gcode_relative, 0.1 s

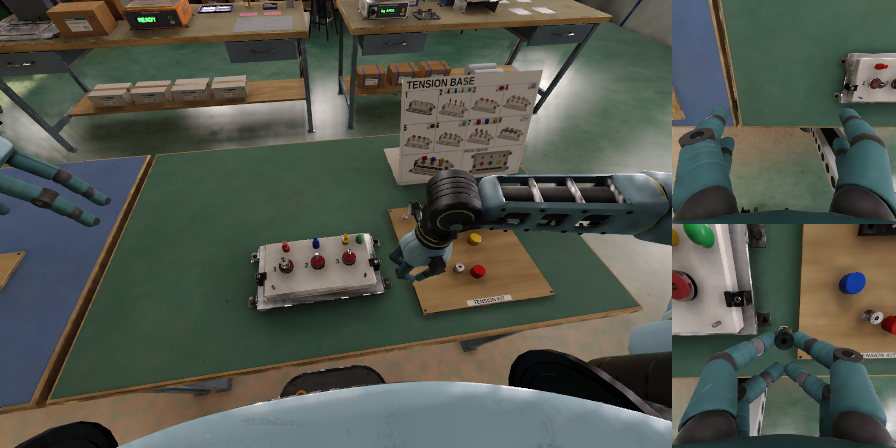R 321 -199 94, 0 -1 -100, 1 -100 1, 15, tips 19 -15 130, 19 15 131, -19 8 128, -19 -7 128. L 379 361 310, 0 0 -100, 0 -100 0, 112, tips 19 66 131, 19 -66 131, -19 -66 131, -19 66 131. Base. Camera 125 -9 570, 57 -8 -82, -13 -99 0

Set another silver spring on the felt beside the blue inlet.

T1 G91 G1 X6.3 Y25.4 Z6.6 A0.0 B0.0 C0.0 S0.0
